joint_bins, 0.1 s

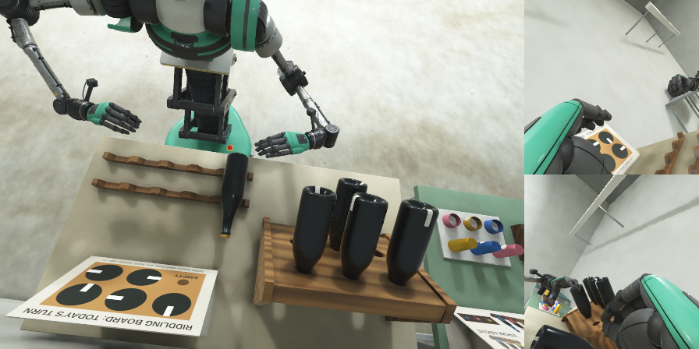R joints 102 76 -120 116 26 49 54, 417 -103 215, 9 88 -47, 21 45 87, 0, tips 15 46 122, 21 55 125, 4 49 125, -12 51 122, -28 53 110. L joints 6 37 29 95 128 -85 -65, 439 325 203, 28 -79 -55, -31 47 -83, 96, tips 15 10 124, 21 -104 125, 4 -105 126, -13 -106 122, -28 -102 103. Torso joints 205. Base. Camera 856 283 950, -40 5 -92, -11 99 10

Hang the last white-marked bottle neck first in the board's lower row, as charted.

128 128 128 128 128 128 128 1 128 128 128 128 128 128 128 128 128 128 128 128 128 128 128 140 136 113 127 117 126 122 255 128 128 128 128 128 128 128 128 128 128 128 128 128 128 128 128 128 128 128
